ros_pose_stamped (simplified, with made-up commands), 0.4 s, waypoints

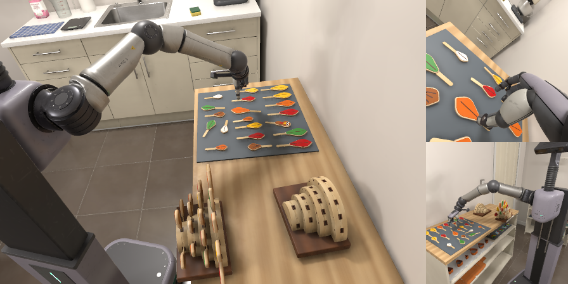R 546 -480 100, 0 0 -100, 100 2 0, 37, tips 13 6 105, 13 73 105, 5 37 63, -8 34 55. Base. Camera -396 -668 712, 70 24 -67, 24 -97 -11
pose: {position: {x: 0.5456, y: -0.4801, z: 0.1003}, orientation: {x: 0.700, y: 0.714, z: -0.001, w: 0.000}}
gripper: {position: 0.0366}
thumb: {thumb_x: 0.0130, thumb_y: 0.0055, thumb_z: 0.1048}
index: {index_x: 0.0129, index_y: 0.0727, index_z: 0.1053}
middle: {middle_x: 0.0052, middle_y: 0.0368, middle_z: 0.0626}
ring: {ring_x: -0.0084, ring_y: 0.0338, ring_z: 0.0555}
base: {forward: 0.0000, left: 0.0000, turn_left: 0.000}

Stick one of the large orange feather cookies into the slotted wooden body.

pose: {position: {x: 0.5462, y: -0.4798, z: 0.1000}, orientation: {x: 0.700, y: 0.714, z: -0.001, w: 0.000}}
gripper: {position: 0.0362}
thumb: {thumb_x: 0.0131, thumb_y: 0.0056, thumb_z: 0.1048}
index: {index_x: 0.0129, index_y: 0.0729, index_z: 0.1053}
middle: {middle_x: 0.0052, middle_y: 0.0369, middle_z: 0.0630}
ring: {ring_x: -0.0086, ring_y: 0.0345, ring_z: 0.0553}
base: {forward: -0.0019, left: -0.0010, turn_left: 0.007}
